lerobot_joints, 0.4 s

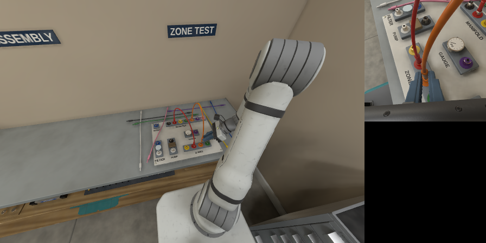R joints 40 21 133 48 58 -149, 388 -92 93, 19 67 -72, 95 -32 -4, 10. Torso joints 462. Base. Head -13 46. Camera 2 132 675, 68 -16 -72, -22 -97 0
{"j1.pos": 40.2, "j2.pos": 21.2, "j3.pos": 133.3, "j4.pos": 48.2, "j5.pos": 58.1, "j6.pos": -148.8, "grip.pos": 9, "t1.pos": 462.0, "forward.pos": 0.0, "left.pos": 0.0, "turn_left.pos": 0.0, "pan.pos": -12.9, "tilt.pos": 45.9}

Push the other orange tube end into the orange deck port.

{"j1.pos": 39.7, "j2.pos": 22.1, "j3.pos": 134.8, "j4.pos": 50.0, "j5.pos": 55.2, "j6.pos": -151.7, "grip.pos": 5, "t1.pos": 462.0, "forward.pos": -0.1, "left.pos": 0.0, "turn_left.pos": 0.0, "pan.pos": -12.9, "tilt.pos": 46.0}
